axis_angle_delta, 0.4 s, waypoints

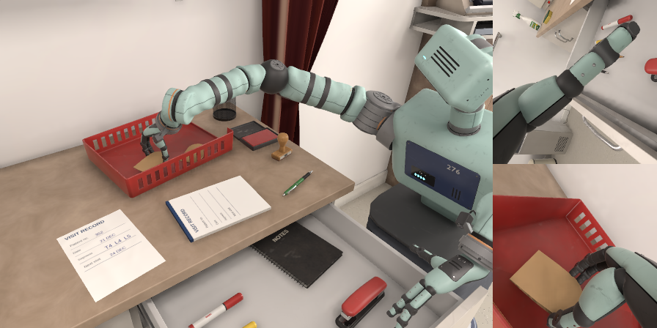R 680 -502 941, 0 -3 -100, 31 -95 3, 52, tips 13 4 105, 18 69 105, 3 67 105. L 506 214 946, 9 20 -98, -95 31 -2, 81, tips 104 -16 34, 30 -111 91, 4 -117 95. Camera 967 327 1493, -48 -67 -57, -82 58 0

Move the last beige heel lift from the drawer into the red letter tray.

right position: 0.0 0.0 -2.5; rotation: -0.43 -0.81 0.40 0.3; gripper: 3.7; thumb: 0.0 0.7 0.0; index: 0.0 -0.3 0.0; middle: 0.0 -0.2 -0.1
left position: -0.1 0.0 0.0; thumb: 0.0 0.0 0.0; index: 0.0 -0.1 -0.1; middle: 0.1 0.0 0.0
